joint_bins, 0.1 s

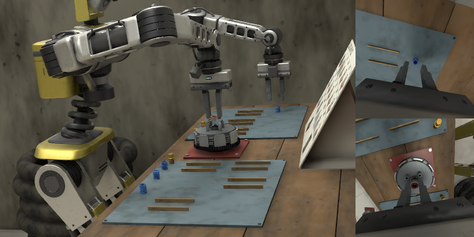R joints 103 14 -105 102 -80 76 -5, 381 5 105, 0 0 -100, -100 -1 0, 21. L joints 99 60 -114 72 -80 75 -79, 493 441 56, 0 0 -100, 100 1 0, 32. Torso joints 391. Base. Camera 801 -1585 471, -31 93 -22, 95 29 -10

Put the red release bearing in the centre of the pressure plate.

128 128 128 128 128 128 128 25 128 128 128 128 128 128 128 74 128 128 128 128
